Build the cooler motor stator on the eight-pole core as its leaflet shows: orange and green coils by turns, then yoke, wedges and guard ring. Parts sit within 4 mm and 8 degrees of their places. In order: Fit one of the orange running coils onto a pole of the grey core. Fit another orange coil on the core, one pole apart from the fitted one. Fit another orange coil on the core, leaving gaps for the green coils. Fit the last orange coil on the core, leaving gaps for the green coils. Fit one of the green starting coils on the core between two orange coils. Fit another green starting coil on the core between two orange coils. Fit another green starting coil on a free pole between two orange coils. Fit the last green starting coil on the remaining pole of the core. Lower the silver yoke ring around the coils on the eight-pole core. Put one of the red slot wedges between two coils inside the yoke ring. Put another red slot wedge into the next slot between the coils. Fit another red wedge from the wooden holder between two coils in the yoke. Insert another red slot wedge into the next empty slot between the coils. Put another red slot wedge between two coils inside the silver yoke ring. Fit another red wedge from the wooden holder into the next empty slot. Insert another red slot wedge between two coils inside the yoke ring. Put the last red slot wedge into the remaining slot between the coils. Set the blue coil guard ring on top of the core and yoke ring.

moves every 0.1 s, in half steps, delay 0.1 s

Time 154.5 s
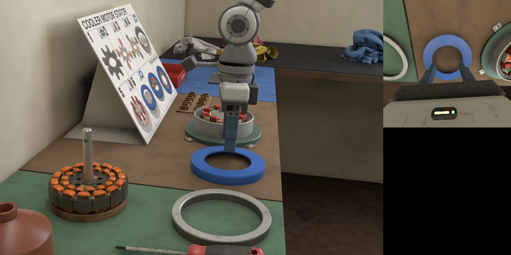C520 R519582456500600500503500600058e571447447

R502522501
R502534501
R502536501
R502536501
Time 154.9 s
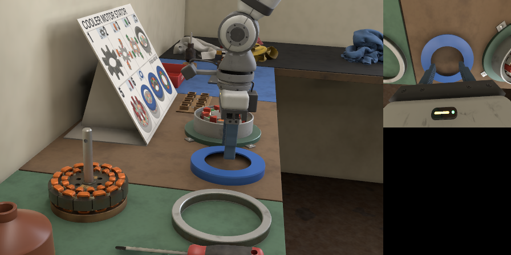C520 R520588456500600500503500600058e568450448

R502530501500500500528
R500520500
R500508500
R500502500
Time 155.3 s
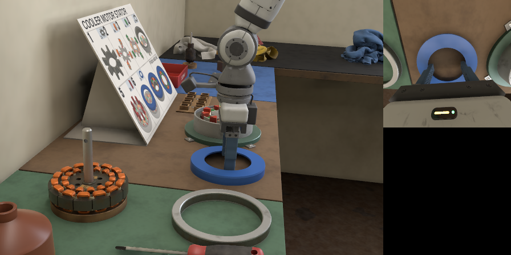C520 R520592456500600500503500600073e565453448

hold
hold
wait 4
R500496500
R500486500
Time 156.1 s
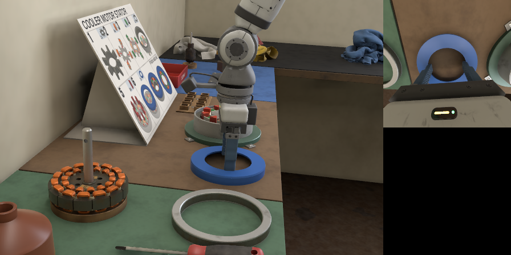C520 R520592456500600500503500600076e565453448

R501458503
R501430507
R501420532500504500500
R501430562500506500500
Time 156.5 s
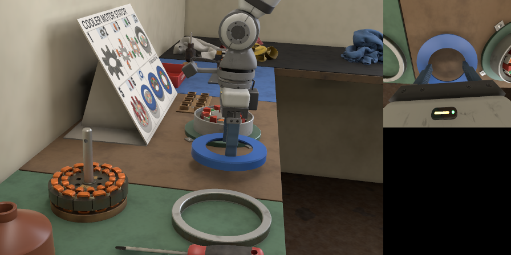C520 R520581459500600500503500600076e572447448

R502454597500508500500
R502474617500508500500
R503486629500508500500
R503490632500508500500
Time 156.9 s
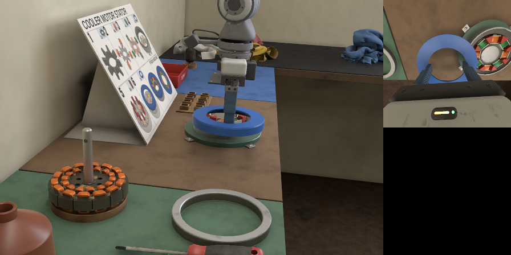C520 R520574480500600499509501600076e577446458

R504490627503510499500
R503494616503508499500
R502512585501506498500
R501530553500504500500
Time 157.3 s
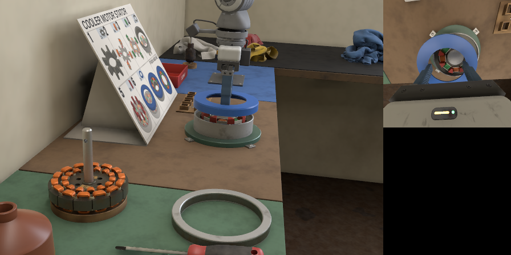C520 R521574503500600500514500599076e577449469

R500532521
R499520506
R500506500
hold
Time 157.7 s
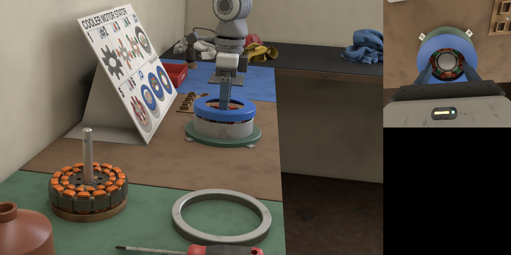C520 R521579506500600500515500599076e574452472

hold
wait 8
R500502500
R500504500
R500508500
